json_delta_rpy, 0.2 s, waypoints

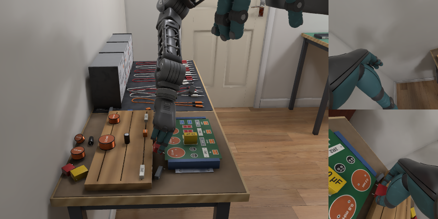R 432 -111 55, 28 -11 -95, 36 93 0, 14, tips 15 26 124, 15 67 125, 7 45 63, -10 42 56. L 449 243 459, 0 0 -100, -100 0 0, 96, tips 15 12 123, 21 -106 124, 4 -106 125, -13 -107 122. Base. Camera 702 497 514, -38 -81 -45, -90 43 -1

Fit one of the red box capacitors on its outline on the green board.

{"right": {"position": {"x": 7.0, "y": 0.0, "z": 7.8}, "rotation": {"roll": 1.9, "pitch": 1.9, "yaw": -2.5}, "grip": 0.00, "thumb": {"thumb_x": 1.1, "thumb_y": 13.6, "thumb_z": -3.9}, "index": {"index_x": 1.9, "index_y": -13.6, "index_z": -3.8}, "middle": {"middle_x": 0.0, "middle_y": 0.0, "middle_z": -0.1}, "ring": {"ring_x": 0.0, "ring_y": -0.4, "ring_z": 0.6}}, "left": {"position": {"x": 0.0, "y": 0.0, "z": 0.1}}, "base": {"forward": 0.1, "left": 0.1, "turn_left": 0.0}}
